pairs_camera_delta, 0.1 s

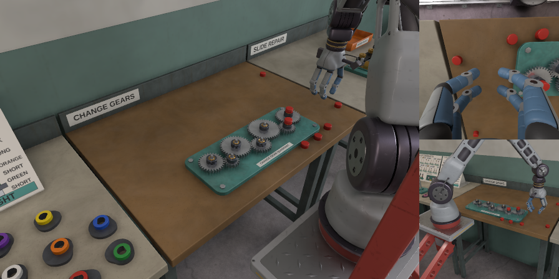R 385 -165 1042, -1 78 62, -75 41 -52, 32, tips 19 -24 146, 18 24 146, -18 23 146, -18 -23 146. Base. Camera 608, 0 -78 -62

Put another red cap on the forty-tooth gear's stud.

position x=+41 y=-7 z=+33 rotation rx=+0.2 ry=+0.2 rz=-0.2 grip=-1 index index_x=+0 index_y=+0 index_z=+0 middle middle_x=+0 middle_y=+0 middle_z=+0 ring ring_x=+0 ring_y=+0 ring_z=+0 | base forward=+0 left=+0 turn_left=+0.0
